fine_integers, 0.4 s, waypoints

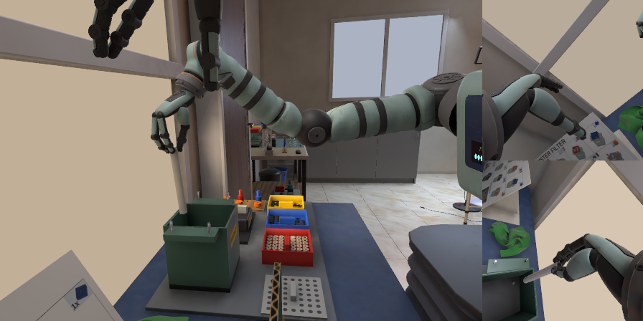R 651 -53 317, 0 0 -100, 71 70 1, 6, tips 13 28 104, 21 45 105, 7 49 106. L 537 240 444, 34 0 -94, -94 0 -34, 81, tips 13 10 103, 18 -89 104, 3 -90 105. Base. Camera 426 501 413, 15 -96 -22, -99 -15 -4
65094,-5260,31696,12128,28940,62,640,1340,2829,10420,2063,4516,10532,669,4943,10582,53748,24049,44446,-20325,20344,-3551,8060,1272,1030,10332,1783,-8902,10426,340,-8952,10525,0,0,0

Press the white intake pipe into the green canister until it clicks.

64701,-5399,23878,11947,28461,983,0,1498,4747,9649,1821,3829,10188,461,3704,9963,53748,24015,44444,-20317,20338,-3547,8060,1271,1030,10332,1783,-8903,10426,340,-8952,10525,-9,-3,-2
